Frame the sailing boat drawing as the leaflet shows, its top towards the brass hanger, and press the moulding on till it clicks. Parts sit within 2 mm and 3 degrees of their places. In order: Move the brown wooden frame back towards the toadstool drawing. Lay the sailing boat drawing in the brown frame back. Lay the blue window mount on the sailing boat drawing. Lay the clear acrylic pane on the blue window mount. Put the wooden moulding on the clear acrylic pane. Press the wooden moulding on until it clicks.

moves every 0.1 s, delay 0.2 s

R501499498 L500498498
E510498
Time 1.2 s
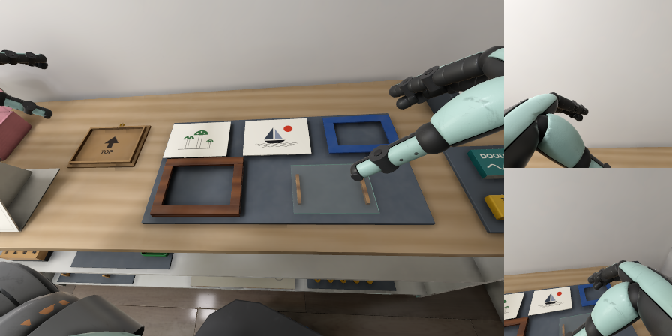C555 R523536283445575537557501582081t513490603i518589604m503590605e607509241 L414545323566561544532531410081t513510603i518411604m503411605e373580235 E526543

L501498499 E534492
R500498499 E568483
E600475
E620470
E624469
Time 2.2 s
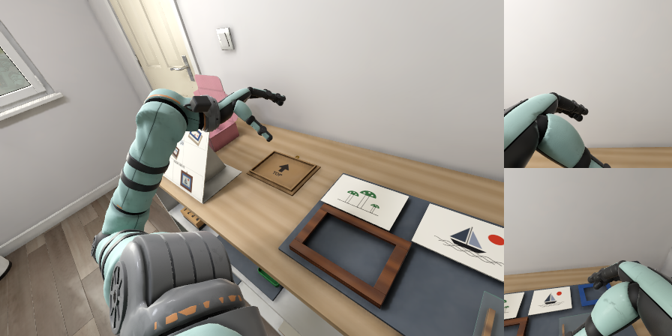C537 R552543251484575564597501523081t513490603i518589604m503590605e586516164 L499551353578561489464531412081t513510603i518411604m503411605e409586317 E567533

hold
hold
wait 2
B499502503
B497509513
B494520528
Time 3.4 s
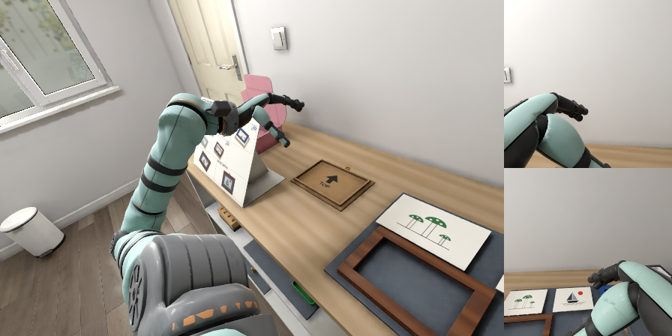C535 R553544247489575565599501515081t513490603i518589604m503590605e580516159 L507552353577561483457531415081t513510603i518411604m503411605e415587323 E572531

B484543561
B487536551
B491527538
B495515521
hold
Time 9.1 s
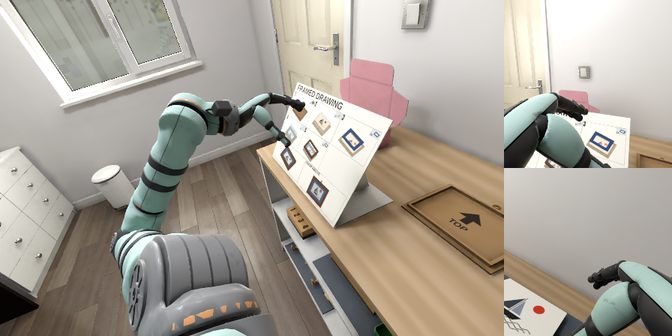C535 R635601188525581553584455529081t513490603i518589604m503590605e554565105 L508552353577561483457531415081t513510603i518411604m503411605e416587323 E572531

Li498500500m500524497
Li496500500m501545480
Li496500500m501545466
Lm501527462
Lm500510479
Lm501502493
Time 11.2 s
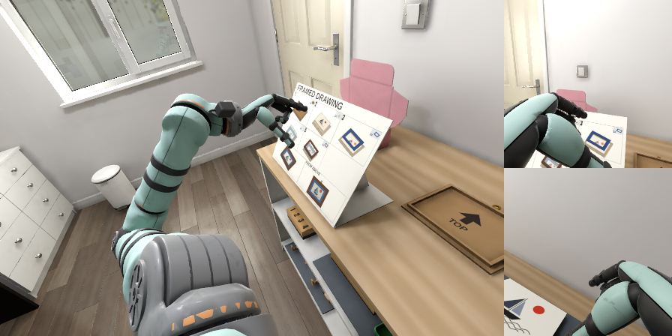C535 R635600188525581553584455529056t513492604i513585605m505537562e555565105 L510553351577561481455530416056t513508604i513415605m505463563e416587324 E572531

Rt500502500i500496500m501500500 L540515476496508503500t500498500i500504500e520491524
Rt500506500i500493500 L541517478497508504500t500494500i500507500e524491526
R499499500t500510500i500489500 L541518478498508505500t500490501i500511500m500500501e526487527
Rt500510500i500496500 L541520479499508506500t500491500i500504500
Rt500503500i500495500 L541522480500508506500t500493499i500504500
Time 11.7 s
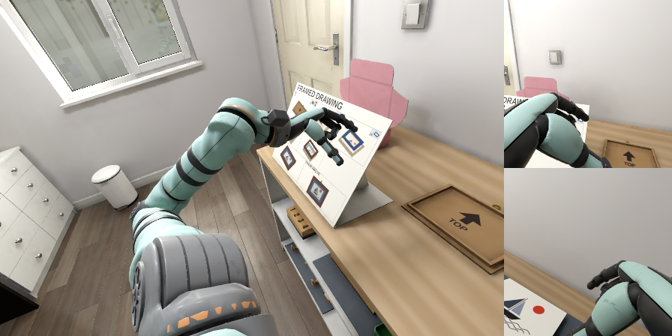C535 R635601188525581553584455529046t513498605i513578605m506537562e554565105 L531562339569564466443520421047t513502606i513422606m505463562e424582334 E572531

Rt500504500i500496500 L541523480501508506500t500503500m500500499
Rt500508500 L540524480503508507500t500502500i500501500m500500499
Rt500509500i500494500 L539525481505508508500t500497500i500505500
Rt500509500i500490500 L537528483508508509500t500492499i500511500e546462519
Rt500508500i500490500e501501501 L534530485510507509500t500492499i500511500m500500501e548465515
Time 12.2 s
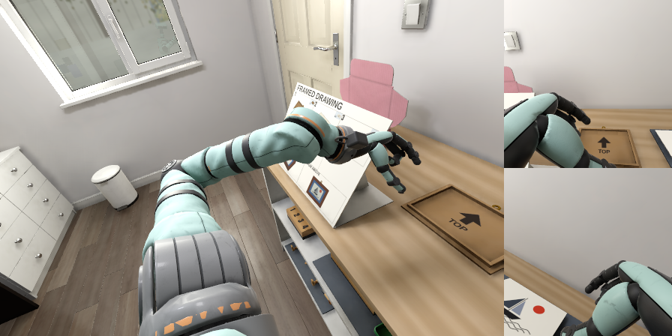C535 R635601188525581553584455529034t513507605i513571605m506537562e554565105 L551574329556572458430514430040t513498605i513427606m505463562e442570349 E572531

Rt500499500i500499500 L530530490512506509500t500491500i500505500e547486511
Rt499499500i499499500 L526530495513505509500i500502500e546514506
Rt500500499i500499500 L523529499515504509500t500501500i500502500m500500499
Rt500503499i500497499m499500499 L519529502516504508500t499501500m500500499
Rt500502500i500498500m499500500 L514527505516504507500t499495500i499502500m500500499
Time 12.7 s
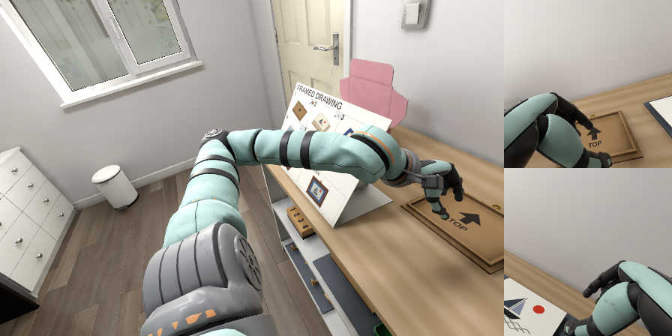C535 R635601188525581553584455529023t513514605i513563606m506537562e554565105 L569591322537587468420512442023t513486605i513437606m505463563e466561356 E572531

Rt500501500i500498500 L510524509517502507500t500495500m500500501
Ri500499500m500500499 L507521513517501506500t500494500m500500501
Rt500501500m500500501 L504518515516501506500
Rt500501500i500499500m501500500 L502514514513501504500
L501509511509500503500
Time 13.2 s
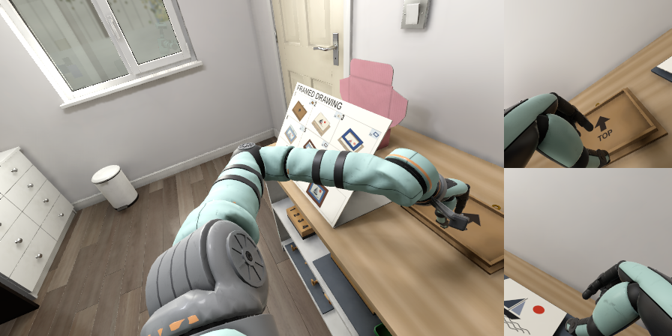C535 R635601188525581553584455529019t513517604i513560605m505537562e554565105 L576608328521598498414518451018t513482605i512440606m505464562e480572355 E572531

Rt500501500i500499500m500500499 L500504506505500502500
Rt500502500i500501500m499500500
Ri500501500
Rm500500501
hold
L499499500
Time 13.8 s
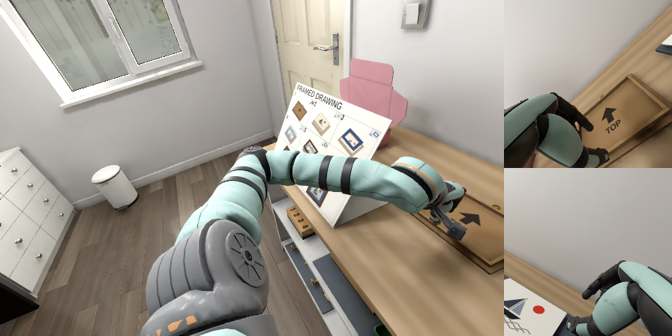C535 R635601188525581553584455529017t513518605i513560605m505537562e554565105 L577612333517598509413519454017t513481605i512440606m505464562e483574354 E572531

hold
L498498500
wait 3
E489502
E465507
E433514
E401520
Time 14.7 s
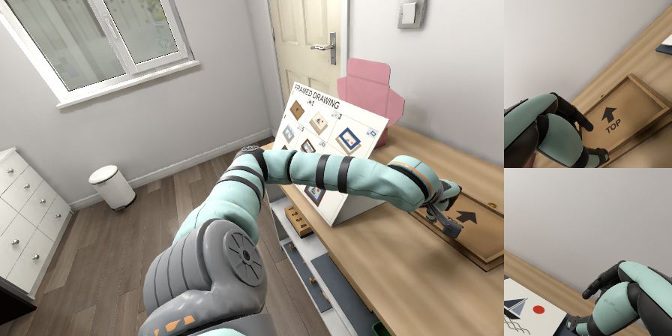C535 R635601189524581554584455530017t513519605i513560605m505537562e555565106 L576612333517598509414519453017t513481605i512440606m505464562e481574354 E571532

E374525
E357528
L499498500501500500500 E350530
E356529
E372526
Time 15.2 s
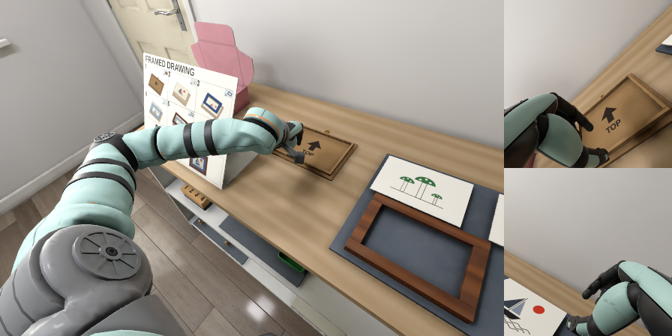C549 R632595277488581558551455573017t513519605i513560605m505537562e616560162 L500606359509598518457520412017t513481605i512440606m505464562e411569321 E536539

E398520
E432513
hold
hold
hold
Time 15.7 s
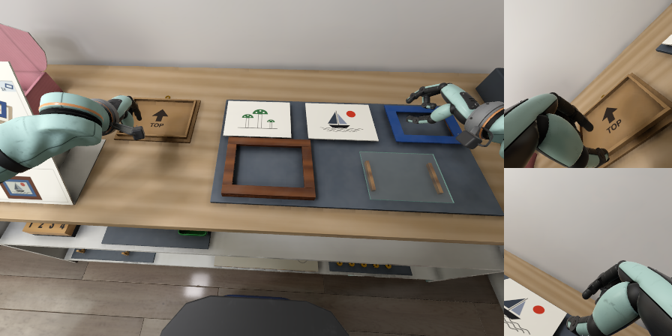C559 R583592344458581542502455589017t513519605i513560605m505537562e632556239 L427603340497598520513520403017t513481605i512440606m505464562e374566258 E502545

hold
hold
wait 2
L499505502t500496499i500505499
L499513507t501488497i502512497m500500498
L498519510t501495499i501505499m500500499
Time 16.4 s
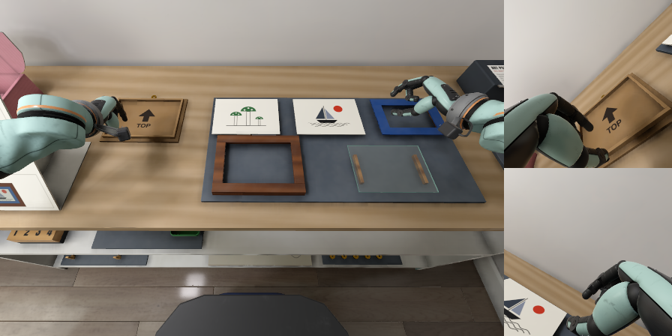C560 R579592346457581541499455589017t513519605i513560605m505537562e632556243 L423603338496598520516520403017t513481605i512440606m505464562e373566255 E500546

L498522512500501499500t501490497i502510497m500500498
L499522508t499505501i499495501m500500501
L500520503
L500516501t499507502
L500512500i499497501
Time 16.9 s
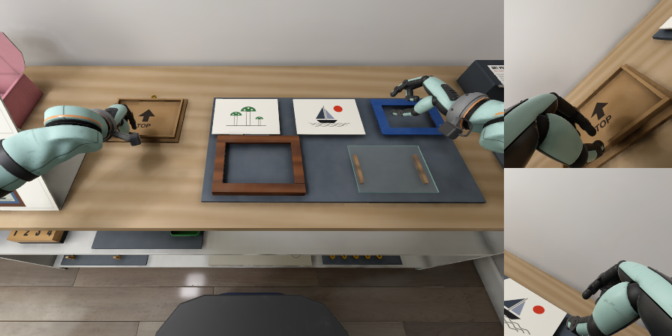C560 R579592346457581540499455589017t513519605i513560605m505537562e632556243 L423615343497598519515519403005t513473603i514448604m505464561e376572256 E500546

L500508499
L499505499
L499502499
hold
hold
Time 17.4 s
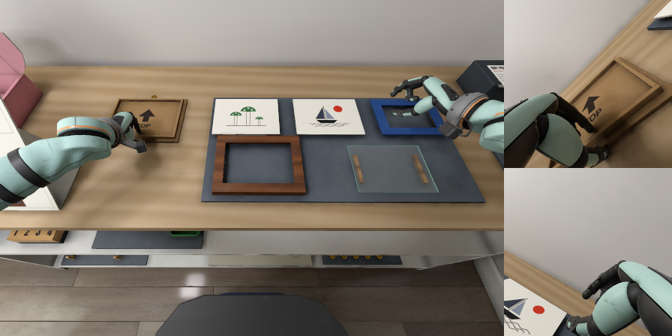C560 R579592346457581541499455589017t513519605i513560605m505537562e632556243 L423620343497598520515520403012t513478604i513443605m505464562e377576256 E500546

Lt500495500i500505500
hold
Li500506500
Lt500501500i501506500
Lt500501500i501506500
Li501507500
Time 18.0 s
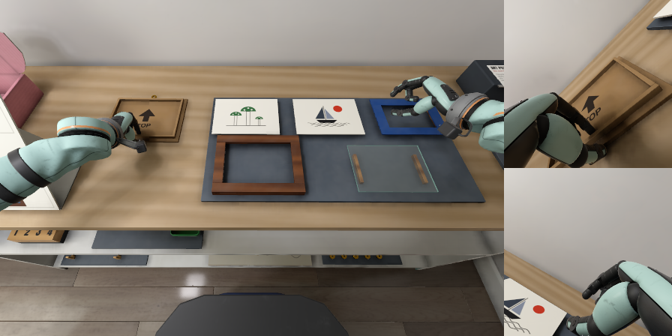C560 R579592346457581541499455589017t513519605i513560605m505537562e632556243 L423620343497598519515520403008t513475605i513446605m505464562e377576256 E500546

Li501508499
Li501509499
Lt501492498i502511496m500500499
L500502498
Lt501490498i502511496m500500498
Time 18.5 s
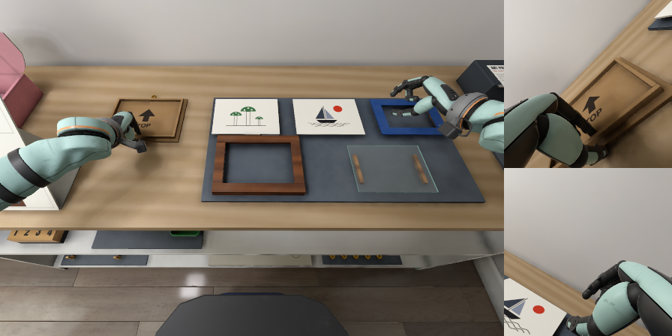C560 R579592346457581541499455589017t513519605i513560605m505537562e632556243 L423620344497598520515520403007t513477605i513451607m505464562e377576256 E500546

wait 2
Lm500500499
Lt501492498i502513496
L500497499
L500489499t501492498i502515495m500500499
L499481499t501490497
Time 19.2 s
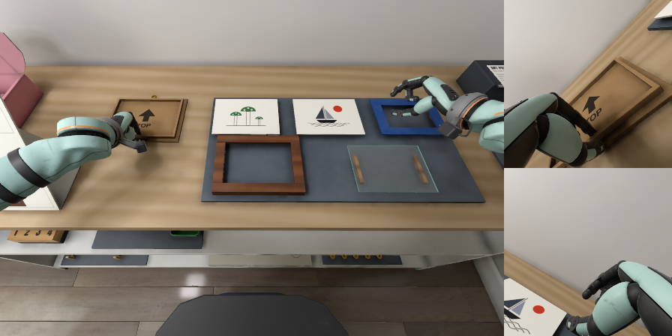C560 R579592346457581541499455589017t513519605i513560605m505537562e632556243 L423620344497598520515520403000t513470603i513452606m505464560e377576256 E500546

L499477498t502486495i503515494m500500499
L500481498
Lt502484494i503517493m500500499
Lt502483494i501518492
Lt503482493i502519492
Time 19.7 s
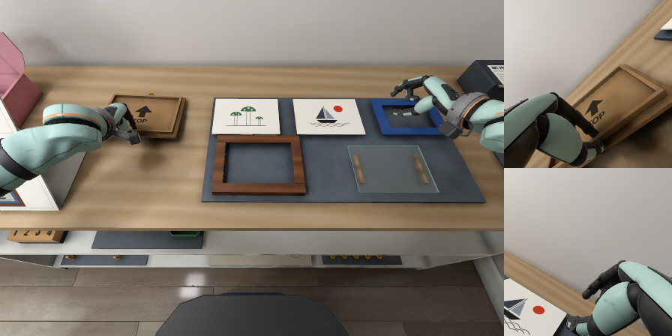C560 R579592346457581541499455589017t513519605i513560605m505537562e632556243 L423612343497598519515519403001t513472604i516454606m505464559e376572256 E500546

L500498499501500500500t504480493i504519492m500500499
Lt504479492i504520491
hold
Lt504477490i504522489
L500498498
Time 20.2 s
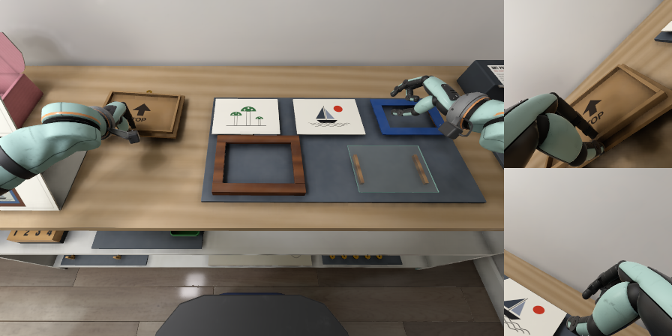C560 R579592346457581541499455589017t513519605i513560605m505537562e632556243 L423612343497598519515520403000t512472604i514455606m505463557e376572256 E500546

L505497490501500499500t505475489i505523488m500500499
L510495479e496498494
L515494468502500498500t505473487i505524487e495498491
L520494460502499497500
L522493457502499496500t505471486i505525487m500499499
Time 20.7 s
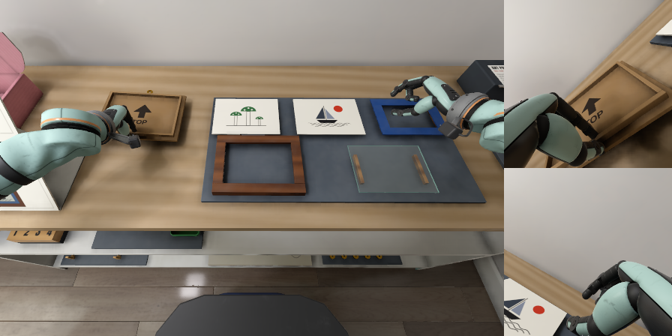C560 R579592346457581540499455589017t513519605i513560605m505537562e632556243 L425611339498598520515520403000t512472605i514456605m505463556e375572254 E500546

L522494456501500496500t505470485i505526486
L521499458501500497500t506469484i506527485
L518505464501499497500i506528484m500500499
L512515476t506468483i506529483
L506522489e504513493
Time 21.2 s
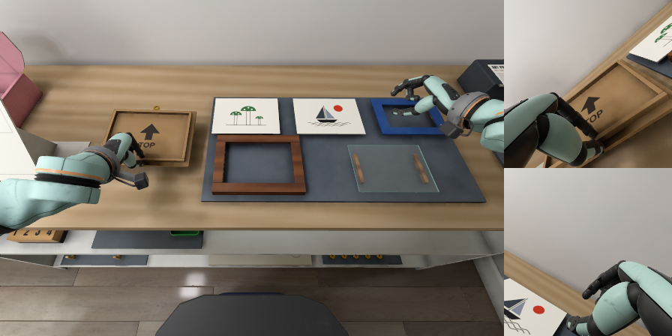C560 R579592346457581541499455589017t513519605i513560605m505537562e632556243 L437609317504597523517522404000t512472604i514456606m505463555e373574247 E500546

L502517496t507466481i507530481e503507496
L500509498
L499505499t507465480i507531480m500500499
L499503499t507464478i507531479
Lt508463477i508532479
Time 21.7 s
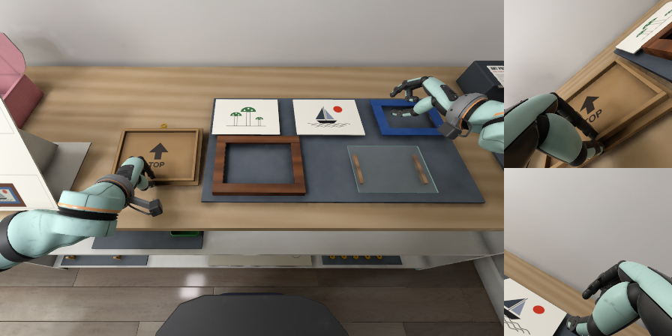C560 R579592346457581540499455589017t513519605i513560605m505537562e632556243 L440618311505597523519522404000t512472604i514456605m505463555e375581244 E500546

Lt508462477i508533478
Lt508462476i508534477
Lt508461475i508534475m500500499
Lt506467483i506528483
Lt502488496i502510496m500499500
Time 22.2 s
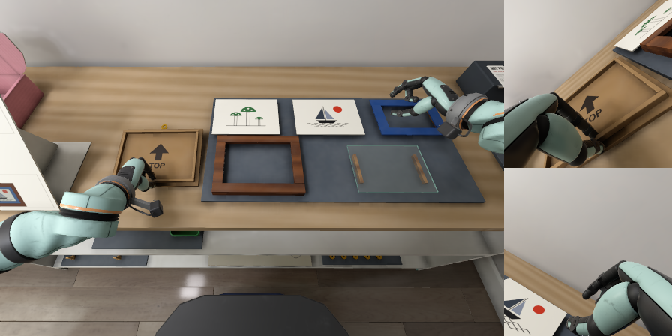C560 R579592346457581541499455589017t513519605i513560605m505537562e632557243 L440620311505597523518522404000t512471604i514456606m505463554e375581243 E500546

Lt500501500i500499500m500500501
L500500499i500499500
Lt500503500i499500499
Lt500503500i499500499
Lt500507500i499495499m500500501
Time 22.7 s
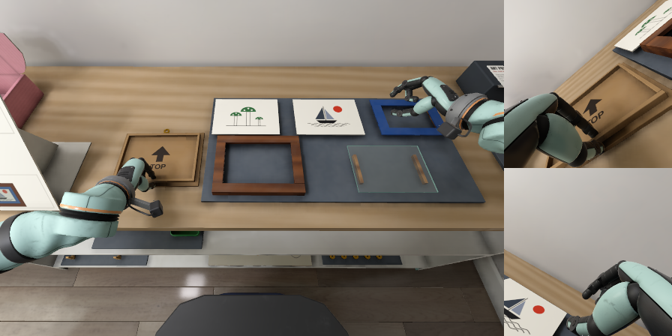C560 R579592346457581541499455589017t513519605i513560605m505537562e632557243 L440620311505597523518522404001t512472604i514453606m505462554e375581243 E500546

Lt501512501i499488499m500500502
Lt501515501i499486499m500502504
Lt501514501i500491500m500502504
Lt500503500i500497500m500500503
Lt500498500m500499504
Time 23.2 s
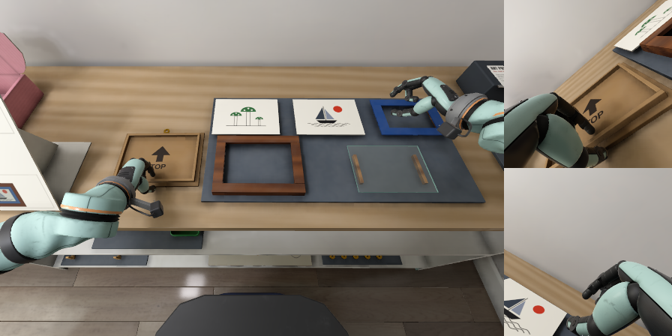C560 R579592346457581541499455589017t513519605i513560605m505537562e632556243 L440620311505597524518522404016t512481604i513443605m506463556e375582243 E500546

L500498499t500496500
L500493500t500496500
L500487500m500500501
L500481503
L501478508
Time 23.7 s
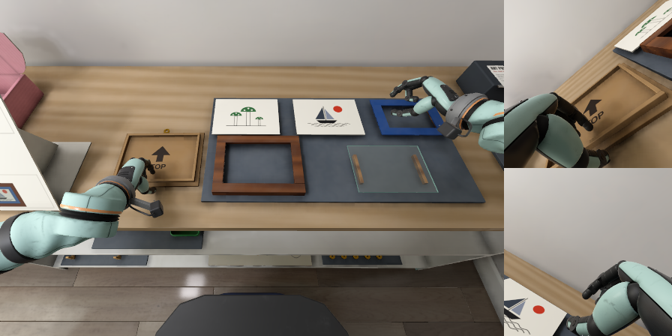C560 R579592346457581541499455589017t513519605i513560605m505537562e632556243 L440620311505597523518522404019t513483604i513440605m506463561e375581244 E500546

L503477517
L505479523
L504483520
L503487515e504495515
L501492507
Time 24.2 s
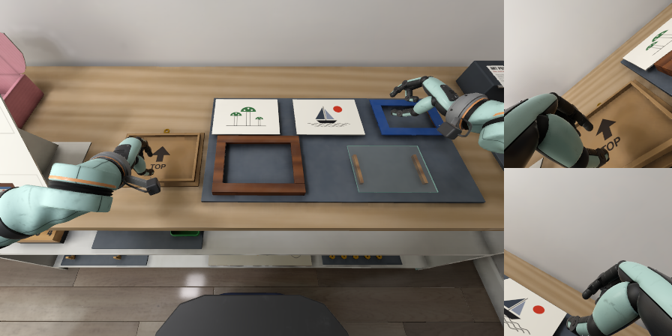C560 R579592346457581541499455589017t513519605i513560605m505537562e632557243 L441609317505597523518522404017t513481604i513440605m506464562e377579251 E500546

hold
hold
L500499499
L502499500
R499500500498500499500 L510499503500501500500
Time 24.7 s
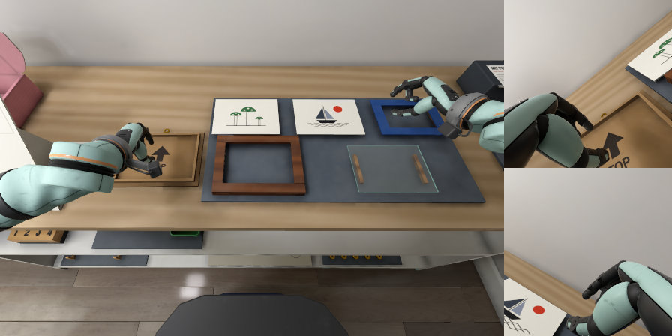C560 R579592346457581541499455589017t513519605i513560605m505537562e632556243 L442605322505597524518522404017t513481604i513440605m506464562e378577255 E500546

R499502501497500498500 L520499507499502500500
R499503503496501496500 L531499511
R498504504496501495500 L540498514499502499500
R497505505495501495500 L544498516499503499500
R497505504495501495500 L546498516499503500500e541510533
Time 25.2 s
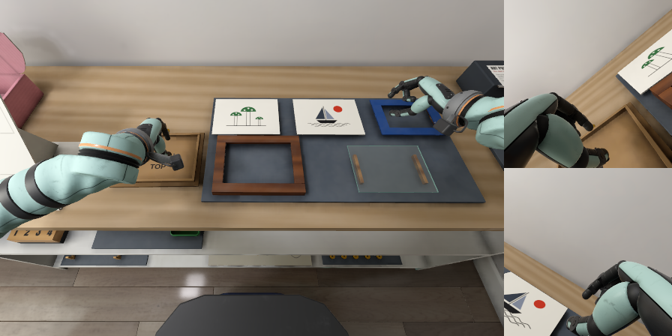C560 R579594348461584537498459591017t513519605i513560605m505537562e631555245 L453606326506597522516521404017t513481604i513440605m506464562e385582262 E500546

R498505504495501494500 L546498516499502500500e542505531
R498505504494501494500 L545498516499502499500
R497504504495501495500 L545498516499503499500
R496505504495501495500 L545498516499503499500
R497505505495502494500 L545498516499503499500
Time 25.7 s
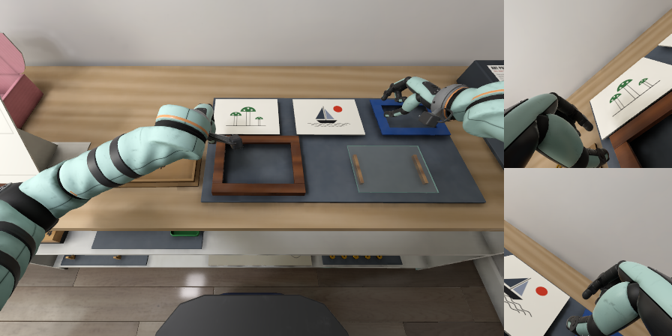C560 R578598350471591529496469595017t513519605i513560605m505537562e629556251 L478605336507598519512518402017t513481604i513440605m506464562e407588279 E500546

R497505505495502494500 L545498517499503499500e540490518
R497505505494501494500 L545498517499502499500e540487517
R497505505494501495500 L545498516499502499500e541487514
R497505504495501494500 L545499516499503499500e542486511
R497506504494501493500 L543500516499503499500e542483508
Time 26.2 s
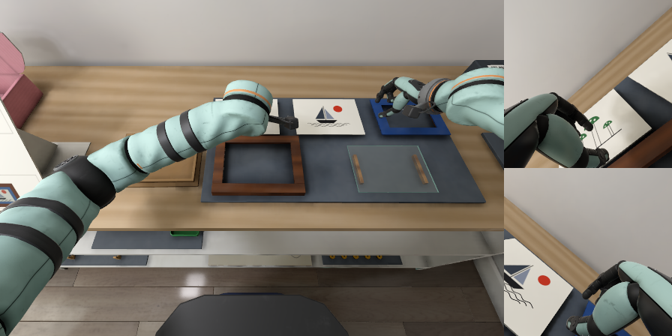C560 R577602353481596519496480598017t513519605i513560605m505537562e626557258 L503605345508599515507515401017t513481604i513440605m506464562e430584290 E500546

R496509504492501492500 L535503514496502502500
R496511503491501491500 L524507510493501505500
R497509501493501491500 L512508505493500505500
R498505500495500493500 L503506502495500504500
R498501499497500496500 L499502500498500502500
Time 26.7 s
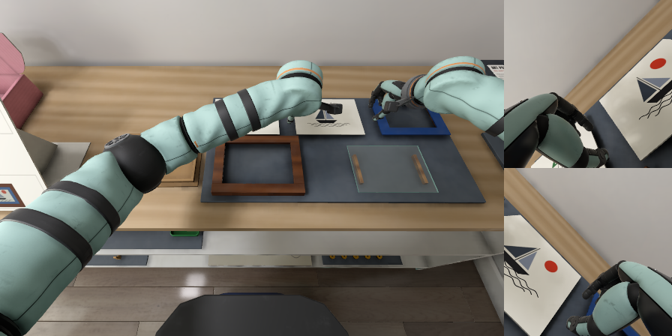C560 R576608355495600506496494600017t513519605i513560605m505537562e620560266 L522608353503600506503506400017t513481604i513440605m506464562e453575293 E500546

hold
hold
R499499499
hold
hold
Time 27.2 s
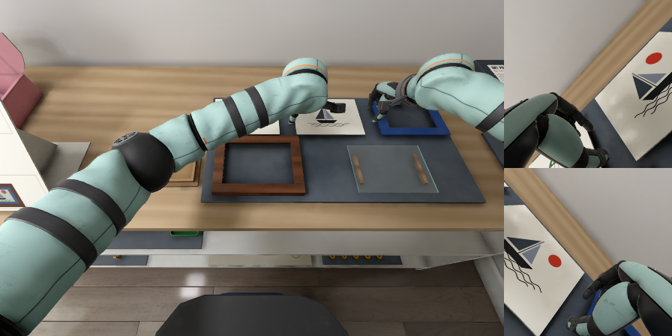C560 R576610355500600502496498600017t513519605i513560605m505537562e619560269 L523610353500600503504503400017t513481604i513440605m506464562e457574293 E500546

hold
R498498499 L498498498
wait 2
L499498499
hold
R499502498 L500501498
R500508495500501500500 L501507497500501500500
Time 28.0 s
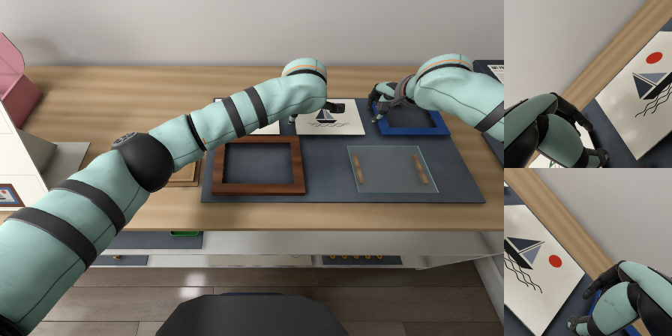C560 R576610355500600502496498600017t513519605i513560605m505537562e618560269 L522610353500600503504503400017t513481604i513440605m506464562e457574293 E500546

R500512493501503501500 L502512496500502500500
R500514492501503501500 L503514496500502500500
R499513493501502500500 L503513497
R497510496 L502510498501501500500
R496506499 L502506498
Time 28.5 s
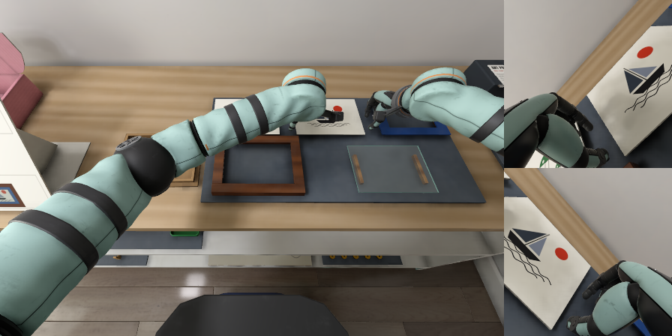C560 R576614353499600503499497600017t513519605i513560605m505537562e619563267 L523614352500600503502503400017t513481604i513440605m506464562e457576292 E500546

R496501500 L503502499
R495499499 L503499499
R494499499 L504498498
R494499499 L503498499
L501498499
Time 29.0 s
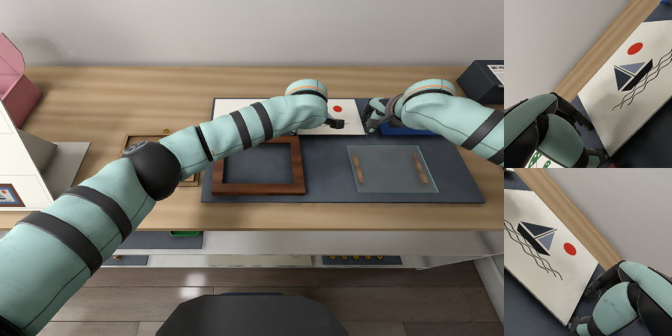C560 R575619352500600503500497600017t512519604i513560605m505537562e618565267 L526619352499600503501503400017t513481604i513440605m506464562e459577291 E500546

Ri500499500 Lt501499500
Rt503500500
Lm500500499
R498493499t504500500 L500492499
R498482499 L500481499
R498474499t504500500 L500474498
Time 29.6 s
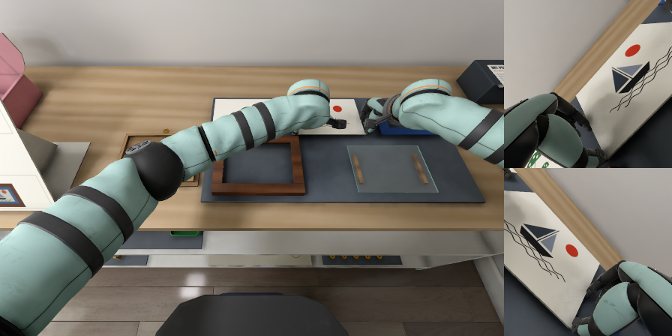C560 R574619352500600503500497600017t511519604i512560605m505537562e618565268 L527619352499600503501503400017t512481604i512440605m506464562e460577291 E500546

R498473498 L500474498e500488505
R498479498 L500480498
L500489498
R498495500
hold
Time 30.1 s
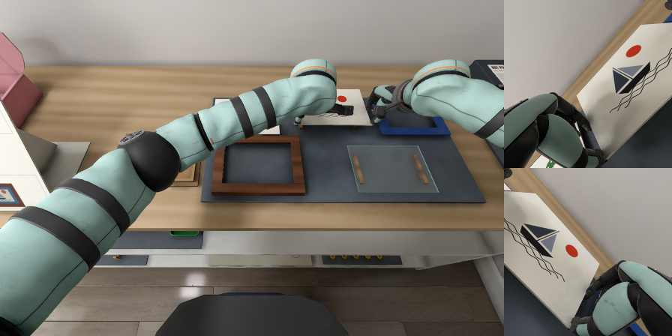C560 R574609352500600504500496600017t512519604i512560605m505537562e619560268 L527609352500600503501503400016t511481604i512439605m506464561e460572293 E500546

hold
R487497496500500500500 L489498495
R474497492i501499500 L477498491499500499500
R462497489499500500500t504501501 L464498487
R454498486 L456498485499499500500
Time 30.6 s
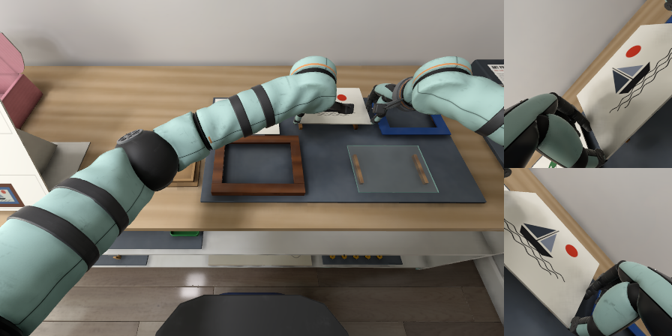C560 R572608352500600503500497600017t513519604i513560605m505537562e619560268 L524608351499600503501503400016t511480604i512439605m506464561e457573293 E500546

R449498484499499500500 L452498484498499500500e456513496
R448497484498499500500t503501500i500499500 L451498483
R448497484 L451498483498500501500
R448498484 L451498483498500501500
R448498484499499500500 L451499483498500500500
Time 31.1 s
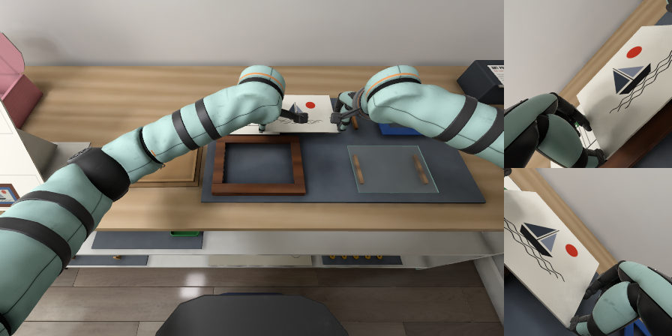C560 R549608345500600501499499600017t513519605i513560605m505537562e611565277 L502608344501600502502502400016t511480604i512439605m506464561e434582291 E500546

R448497484498499500500e465504524 L450499483498499500500
R448497484 L451498483
R448497484499500500500t503501499 L451498483498500500500
R449497484499500500500 L451498483498500500500
R449497483 L451498483498500501500
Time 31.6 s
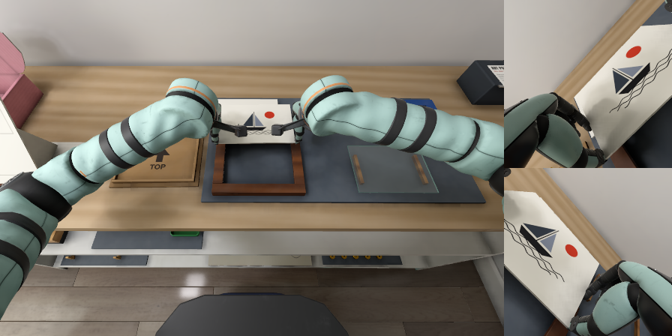C560 R525608337500600499498501600017t513519605i513559605m505537562e594568289 L478608336501600500502500400016t511480604i512439605m506464561e410586282 E500546

R449498483499499500500 L452499483498500501500
R449498484498499500500 L452499483498499500500
R450498484i500500499 L452498483498499500500
R450497483499500501500 L452498483
R450497483499500501500 L452498483498500501500
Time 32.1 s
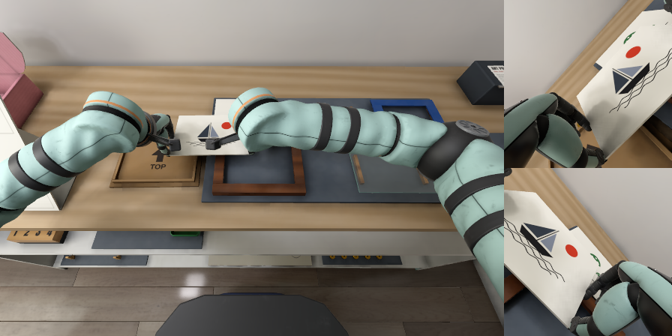C560 R495608328501600496497504600016t513519604i513559605m505537562e570570297 L448608326501600497503497400016t511480604i512439605m506464561e387582265 E500546

R451498484498499501500t502501500 L453499484497500500500
R458501488495499500500t501500500m500500499 L460501488495500500500
R467504493492500500500 L469504493492500500500
R481505498492500500500t501500500 L483506498491500499500
R492504500493500500500m500500499 L494505501492500499500
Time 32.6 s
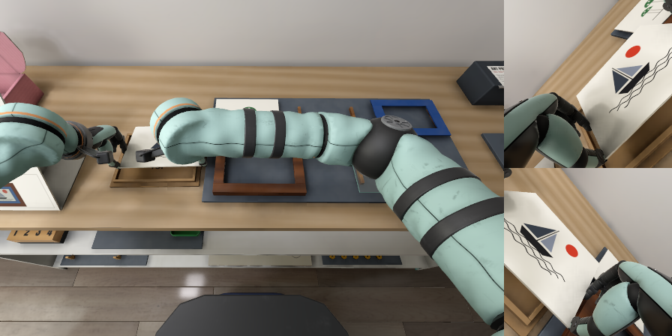C560 R470609321502600491497509600016t512519604i513559605m505537562e545569297 L423609318501600492503492400016t511480604i512439605m506464561e372570245 E500546

R498501500496500501500 L499501501495500500500
L501499499
hold
hold
R500501498499501500500 L502501499500501500500
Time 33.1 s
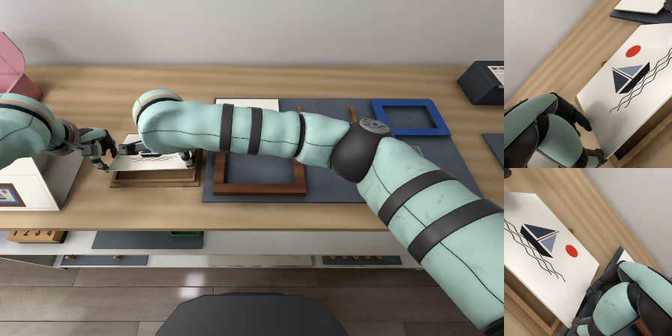C560 R465611320502598481497519598017t511519604i512560604m505537561e539569295 L418612318502598480503480402016t511480604i512439605m506464561e371568245 E500546

R500504498 L502504500
R500504499500501499500 L501505500500501499500
R499502499 L501504500
R498500499 L500501500
R498500500 L500499499
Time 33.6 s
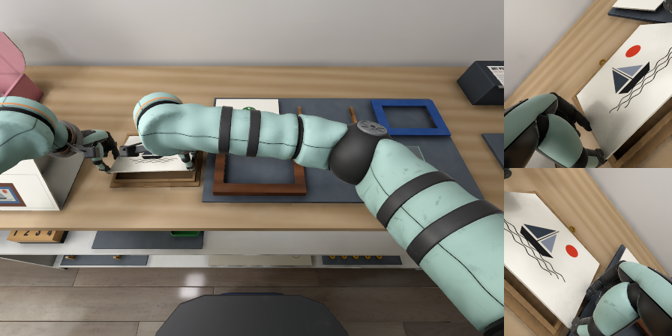C560 R465613320503598480498520598017t511519604i512560604m505537561e538569295 L418614318503598480502480402016t511480604i512439605m506464561e371569245 E500546

R499504500500500502500 L501501499500500501500
R501508499501500503500 L502503500501500503500
R502505499 L503501500
R501501500 L503500500
R500499500500500501500
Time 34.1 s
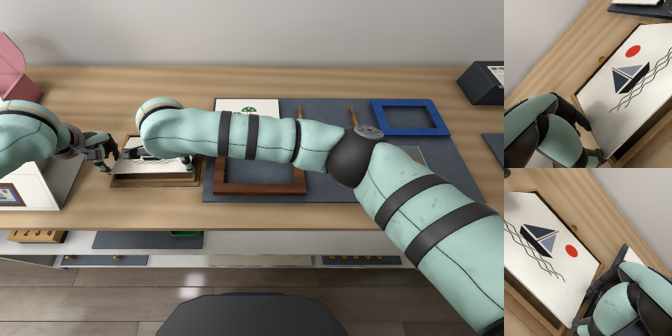C560 R464616320501598481498519598017t511519604i512560604m505537561e539571295 L417616319501598481503481402016t511480604i512439605m506464561e372570245 E500546

R500499499
hold
hold
R501498499500503500500 L502498499500497500500
R502498499501506500500 L501498499501494500500
